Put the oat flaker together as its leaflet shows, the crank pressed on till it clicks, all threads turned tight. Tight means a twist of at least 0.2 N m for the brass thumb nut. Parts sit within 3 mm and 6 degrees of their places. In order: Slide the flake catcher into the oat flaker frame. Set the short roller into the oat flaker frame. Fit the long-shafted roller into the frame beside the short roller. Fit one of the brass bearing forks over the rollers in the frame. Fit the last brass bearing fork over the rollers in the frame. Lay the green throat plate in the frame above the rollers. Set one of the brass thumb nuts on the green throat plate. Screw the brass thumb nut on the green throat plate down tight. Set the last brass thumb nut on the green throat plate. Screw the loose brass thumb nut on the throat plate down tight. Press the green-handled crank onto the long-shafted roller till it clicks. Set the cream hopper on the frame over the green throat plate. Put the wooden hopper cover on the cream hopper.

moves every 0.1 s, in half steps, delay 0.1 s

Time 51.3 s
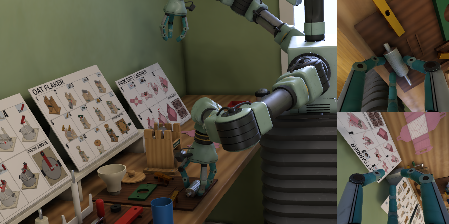C514 R499562793479597510516513402042t500471647i525515647m475515647e574536800 L508660638483598507410481539044t500535647i523487647m476487647e532595565

Li494503499m505503499
Li494503499m505503499
Li495503500m505503500
Li496503500m504502500
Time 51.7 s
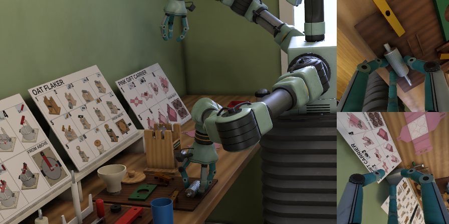C514 R499562793479597510516513402042t500471647i525515647m475515647e574536800 L508660638483598507410481539033t500536647i516491647m483490646e532595565

Li496503500m504502500
Li495503500m505503500
Li495503500m505503500
Li494504499m505503499
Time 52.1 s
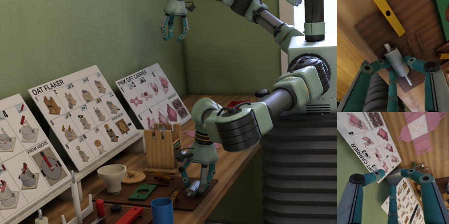C514 R499562793479597510516513402042t500471647i525515647m475515647e574536800 L508660638483598507410481539028t500536647i512492648m487492647e532595565

Li494505499m506504499
Li494505499
Lt500498499i495505499m505504500
Lm505504499
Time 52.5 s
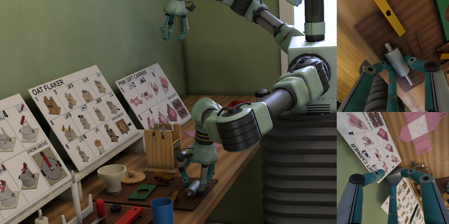C514 R499562793479597510516513402042t500471647i525515647m475515647e574536800 L508660638483598507410481539022t500537647i507494648m491494647e532595565

Lt500495498i494505496m504504497
Lt500488497i487509491m511508492
Lt500483495i481513486m517511487
Lt500481494i480514484m518512486
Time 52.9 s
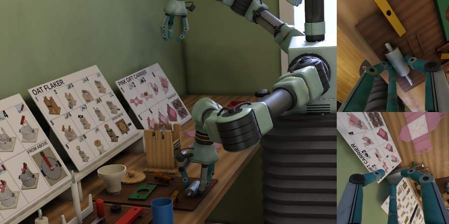C514 R499562793479597510516513402042t500471647i525515647m475515647e574536799 L508660638483598507410481539019t500536647i506494648m493494647e532595565

Li481514485
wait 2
L502488501
L500478504501500503500
L497452512503500504500
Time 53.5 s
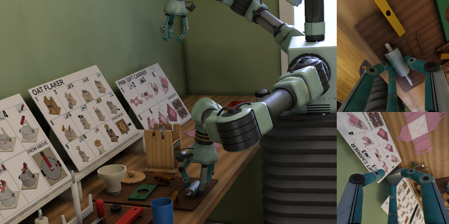C514 R499562793479597510516513402042t500471647i525515647m475515647e574536800 L508659638483598507410481539017t500535647i505495647m494495646e532595565

L493428523504500506500
L486402542505500512500
L482392560506500514500
L480392582507500517500
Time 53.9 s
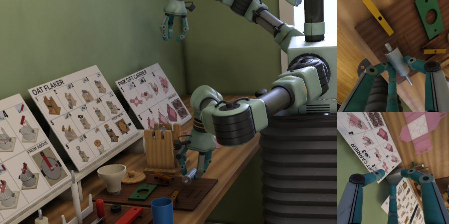C514 R499562792479597510516513402042t500471647i525515647m475515647e574536800 L506649643479597509411477539017t500535647i505495647m494495646e530592567

L482400596507500517500
L488410607506500519500e422458596
L487418614506500519500e426458606
L487426618507500517500e431454613
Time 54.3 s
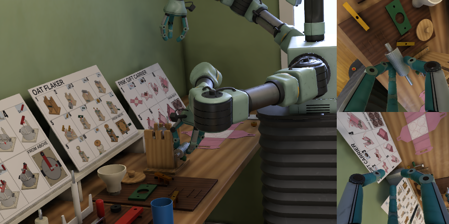C514 R499562793479597510516513402042t500471647i525515647m475515647e574535800 L502631661468594514414465537017t500535647i505495647m494495646e516584583

L483434621507500517500
L482442625507500517500
L478450627509500518500
L477464629510500520500
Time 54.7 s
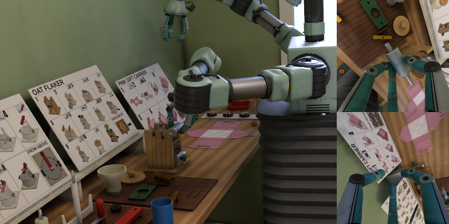C514 R499562793479597510516513402042t500471647i525515647m475515647e574536800 L499623679461590517417457536017t500535647i505495647m494495646e508578598

L475476628510500520500
L478500614510500520500e480492604
L481516593509500518500e489490586
L489528559506500514500e494494553
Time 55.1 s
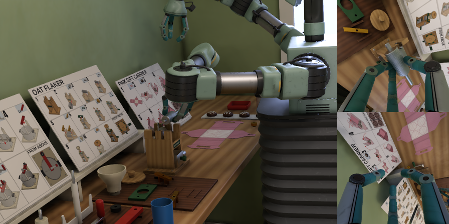C514 R499562793479597510516513402042t500471647i525515647m475515647e574535800 L493621701450584521423446533017t500535647i505495647m494495646e502575622

L496526531e498498532
L500516509e499502511
Le500504504
L502498496
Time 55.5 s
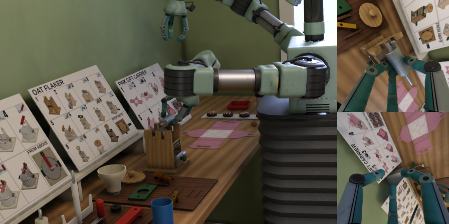C514 R499562793479597510516513402042t500471647i525515647m475515647e574535800 L492625706447582522425443532017t500535647i505495647m494495646e502574626

hold
hold
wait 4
L503494495
hold
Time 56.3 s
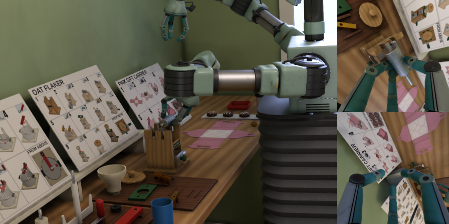C514 R499562793479597510516513402042t500471647i525515647m475515647e574535800 L492625706447582522425443532017t500535647i505495647m494495646e502574626

hold
hold
L503496499
hold
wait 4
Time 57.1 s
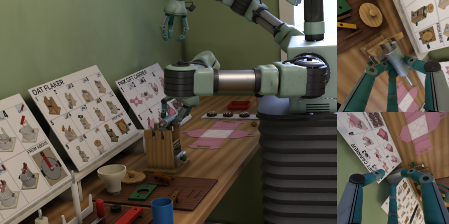C514 R499562793479597510516513402042t500471647i525515647m475515647e574535800 L492625706447582522425443532017t500535647i505495647m494495646e502574626

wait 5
L502498496502504501500
L503500495
L503502495504506500500
L503502495
hold
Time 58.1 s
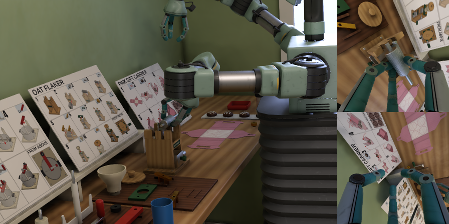C514 R499562793479597510516513402042t500471647i525515647m475515647e574535800 L492626705448582525425443534017t500535647i505495647m494495646e502576624

hold
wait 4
L504496497
L503498499
L503502499500498500500
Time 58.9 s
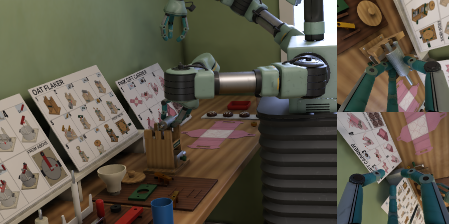C514 R499562793479597510516513402042t500471647i525515647m475515647e574535800 L492626705448582525425442534017t500535647i505495647m494495646e502576623

L503506499
L503508499
L504510497
L504510497
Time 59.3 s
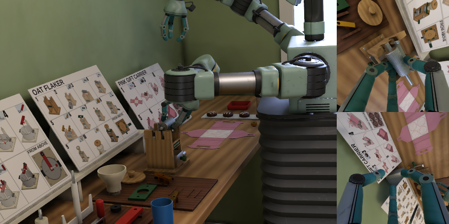C514 R499562793479597510516513402042t500471647i525515647m475515647e574535800 L492628705448582525425443533017t500535647i505495647m494495646e502577624

L504510497
L504510497
L503510499
L503510499
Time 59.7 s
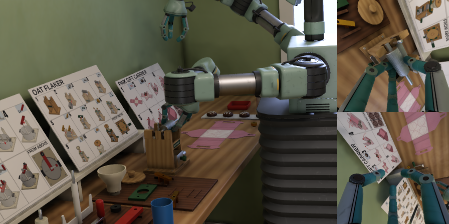C514 R499562793479597510516513402042t500471647i525515647m475515647e574535800 L492631705448582525425443533017t500535647i505495647m494495646e502579624

L503510499
L504510497e500506500
L504510497e500504500
L504510497
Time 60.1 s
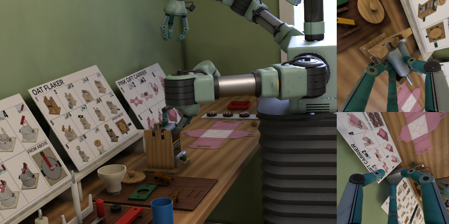C514 R499562793479597510516513402042t500471647i525515647m475515647e574535800 L492633705448582525425443533017t500535647i505495647m494495646e502580624

L504510497e501502503
L502510496e501502503
L502510496
L501508498
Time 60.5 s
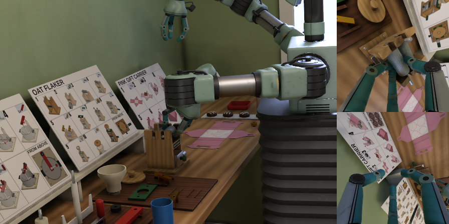C514 R499562793479597510516513402042t500471647i525515647m475515647e574536800 L492635705448582525425443533017t500535647i505495647m494495646e502580624

L504508497e500504500
Le500498500
L504500497
hold
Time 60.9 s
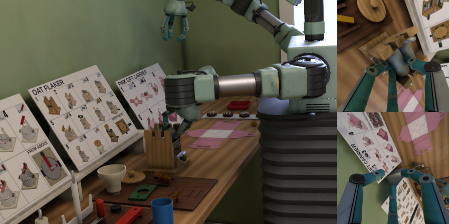C514 R499562793479597510516513402042t500471647i525515647m475515647e574535800 L492637705448582525425442533017t500535647i505495647m494495646e502580624

hold
hold
L504496497
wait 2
L501496498
L501498498t500483495i483512487m515510489
L501500498t500490497i498503495m502502496
L503500499t500498499i518492499m483491500
L506496496t500502500i528487500m473486501
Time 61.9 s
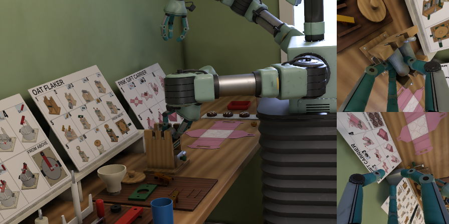C514 R499562793479597510516513402042t500471647i525515647m475515647e574535800 L492637705448582525425442533019t500535646i506494646m493494645e502580624

L512488495t500503500i530486501m472486502
L518476491i518490501m482491501
L520466490i506496500m487495501
L523460489m492499500
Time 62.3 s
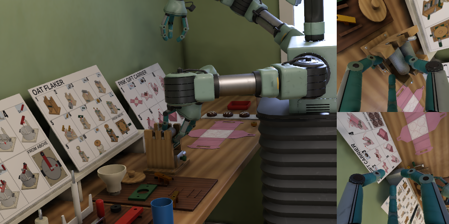C514 R499562793479597510516513402042t500471647i525515647m475515647e574535800 L493636705448582525425443533058t500538647i533481646m470481646e502579624

L524464487m499500500
L519470489m502501500
L513478491m503501500
hold
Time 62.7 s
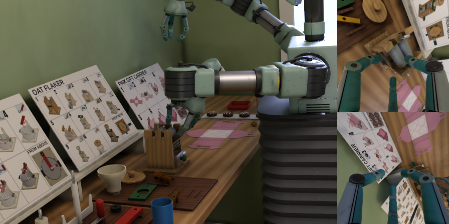C514 R499562793479597510516513402042t500471647i525515647m475515647e574535800 L497629703448582525425442533062t500538646i534481646m465480646e502574623

hold
hold
L502486492499500497500
L501476480496498494500t500496500i497502500m503502500
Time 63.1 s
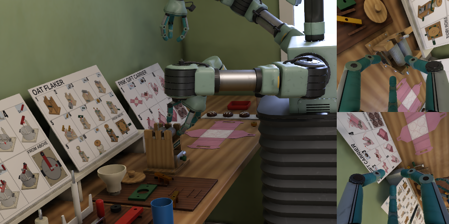C514 R499562793479597510516513402042t500471647i525515647m475515647e574535800 L498629703448582525425443533061t500538646i534481646m466481646e502573623

L498464454494498486500t500495500i496502500m504502500
L496460427491498478500i496502500m504502500
L494468397489498472500t500495500i496502500m504502500
L493482378487498472500i496502500m504502500
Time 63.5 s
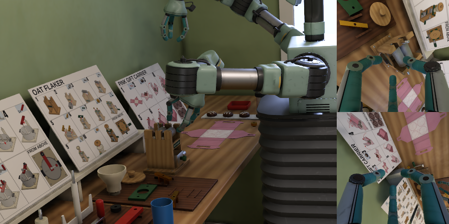C514 R499562793479597509516513402042t500471647i525515647m475515647e574535800 L497624697454586522421449534053t500534646i530482646m470482646e503571617

L492500367487498472500t500499500i499501500m502501500
L491512362488498474500t500494499i492505498m508505498
L491522362490498475500t500498499i498502499m502502499
L491530364489498477500t500492498i491505497m509505497
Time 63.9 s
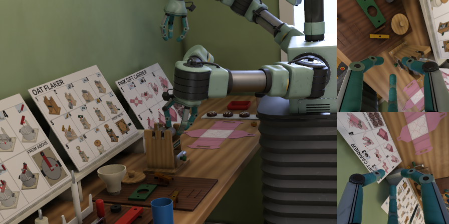C514 R499562793479597510516513402042t500471647i525515647m475515647e574535800 L496624673469594515413466536041t500529646i525486646m475486646e512571592

L492538367489498477500t500502501i502499501m498499501
L492542369489498477500
L493550372487498476500
L492556376487498476500
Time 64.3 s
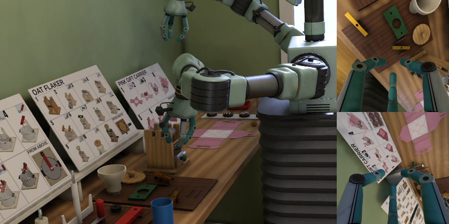C514 R499562793479597510516513402042t500471647i525515647m475515647e574535800 L495629654481598510410478537039t500528646i524486646m476486646e519575579

L493566387487498476500
L495570402489498477500
L497564428491500482500
L499550453493500488500
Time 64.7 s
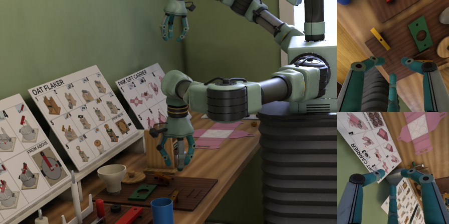C514 R499562793479597510516513402042t500471647i525515647m475515647e574536800 L494642632496600503407496537043t500529647i525485646m475485646e529580568

L501530476
hold
hold
hold
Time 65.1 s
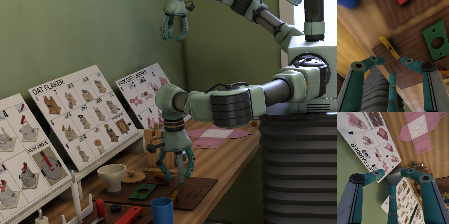C514 R499562793479597510516513402042t500471647i525515647m475515647e574535800 L494647628500600500407500537043t500529647i525485646m475485646e529581567

hold
hold
L501496503
hold
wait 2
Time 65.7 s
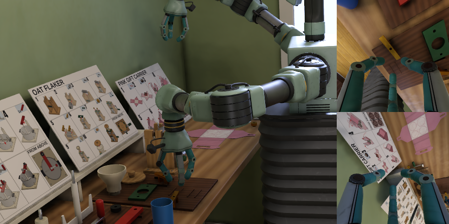C514 R499562793479597510516513402042t500471647i525515647m475515647e574535800 L494647628500600500407500537043t500529647i525485646m475485646e529581567

L504498502
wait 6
L500496496500496500500
L497494488500492500500
L492494476500486500500
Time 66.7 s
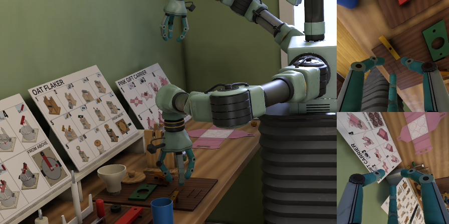C514 R499562793479597510516513402042t500471647i525515647m475515647e574535800 L493647627500600500406500535043t500529647i525485646m475485646e529581567

L490496466499482502500
L489498468499484502500
L493500474500486500500
L496498485500492500500
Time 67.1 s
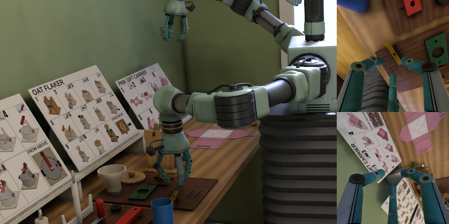C514 R499562793479597510516513402042t500471647i525515647m475515647e574535800 L492647623500600500404500528043t500529647i525485646m475485646e531581565

hold
hold
hold
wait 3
L502504501
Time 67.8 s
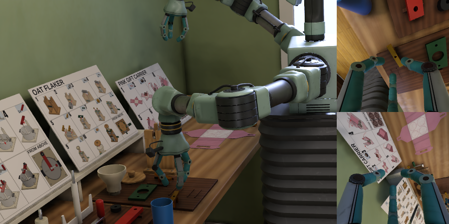C514 R499562793479597510516513402042t500471647i525515647m475515647e574535800 L491647621500600500403500525043t500529647i525485646m475485646e532582564

L500514500
L500530500
L500542500t500499500e493514505
L500548500t500496499i496502499m504502499e492514507
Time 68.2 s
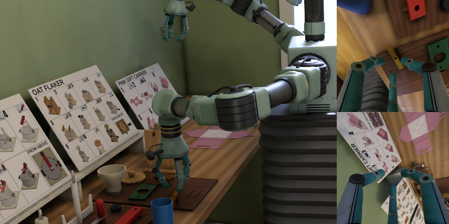C514 R499562793479597510516513402042t500471647i525515647m475515647e574535800 L491651621500600500403500525043t500529647i525485646m475485646e532583565

L502544501t500499500i499501500m501501500
L502532501t500496499i495503499m505503499
L502520501t500498501i499501501m501501501
Lt500496501i497501501m503502501
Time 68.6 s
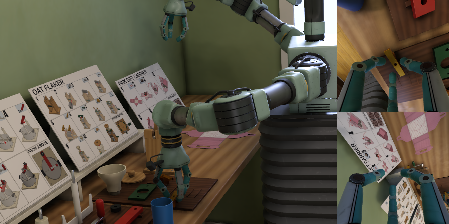C514 R499562793479597510516513402042t500471647i525515647m475515647e574535800 L490658621500600500403500525035t500526646i522487646m478487646e531585565

L503502499t500496501i497501501m503501501
Lt500494500i496502500m504502500
Lt500494500i495503500m505503500
Li495503500m505503500
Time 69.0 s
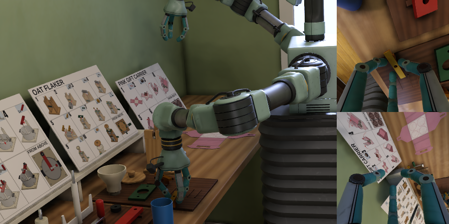C514 R499562793479597510516513402042t500471647i525515647m475515647e574535800 L490658621500600500403500525026t500520647i519489647m481489647e531585565

Lt500500499i496503500m505503500
Li495503500m505503500
Li495503500m505503500
Li495503500m500500499
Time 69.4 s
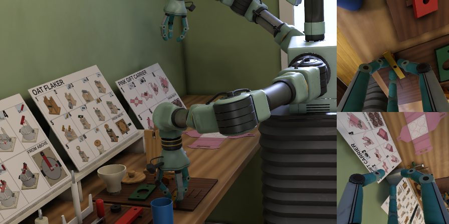C514 R499562793479597510516513402042t500471647i525515647m475515647e574535800 L491659621500600500403500525019t500520647i514491647m486492647e531585565

Li495503499
Li494504499
Li499502499m500501500
Lt500495498i495504497m506504498
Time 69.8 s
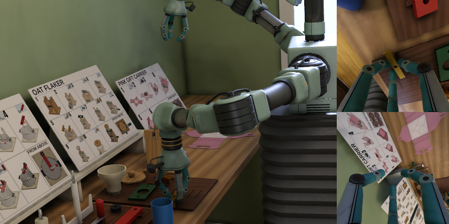C514 R499562793479597510516513402042t500471647i525515647m475515647e574535800 L491658621500600500403500525017t500521647i509494647m486492646e531585565

Lt500491496i491506494m511506495
Lt500488495i488508492m513508493
Li490508493m508506495
Lt500488495i493509495m505506497
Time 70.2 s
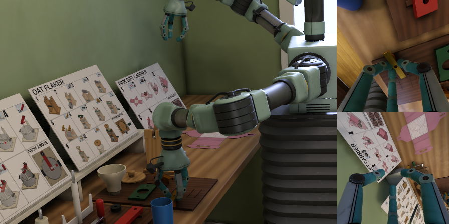C514 R499562793479597510516513402042t500471647i525515647m475515647e574535800 L491659621500600500403500525009t500520646i505494645m493494644e531585565

Lm504506497
Li494509495
hold
L504492502i495510495m504507497
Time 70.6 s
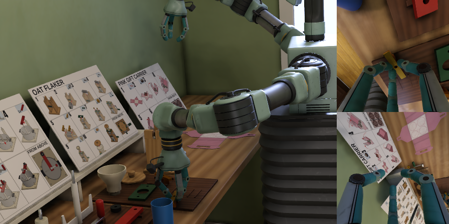C514 R499562793479597510516513402042t500471647i525515647m475515647e574535800 L491659621500600500403500525009t500519646i505494645m492494644e531585565

L503484504500498500500
L502464510500492500500
L499438520500480500500
L499414539500468500500t500489495i496511495m503507497
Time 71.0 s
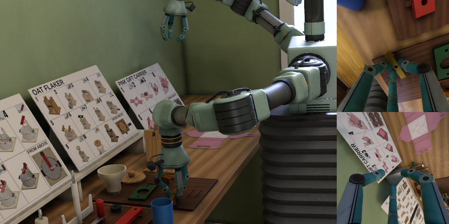C514 R499562792479597510516513402042t500471647i525515647m475515647e574535800 L490654622500600500402500521008t500520646i506495645m492495644e531584565

L494398562500454500500
L493394583500446500500
L492396598500442500500
L492402607500444500500i490507493m508505495
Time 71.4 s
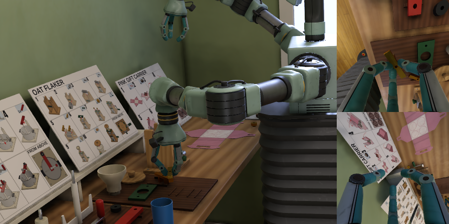C514 R499562793479597510516513402042t500471647i525515647m475515647e574535800 L489638634500600500400500493009t500520646i506496645m492495644e524578573

L491408614500446500500
L490414617500448500500
L488420621500448500500
L489424624500450500500
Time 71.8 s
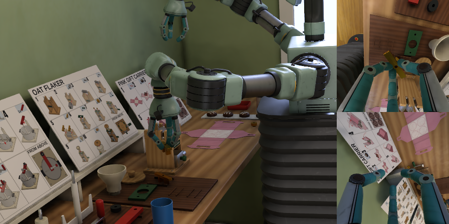C514 R499562793479597510516513402042t500471647i525515647m475515647e574535800 L487625651500600500406500467008t500520646i505495645m493495644e516573584

L490430626500450500500
L488436630500448500500
L487442632500444500500
L488456634500438500500
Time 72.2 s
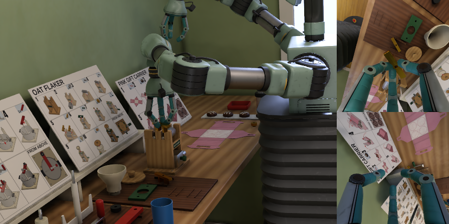C514 R499562793479597510516513402042t500471647i525515647m475515647e574535800 L484614672500600500420500440008t500520646i505495645m493495644e508567603

L489474632500434500500
L490498622500434500500
L491526600499442502500
L494542571501458503500
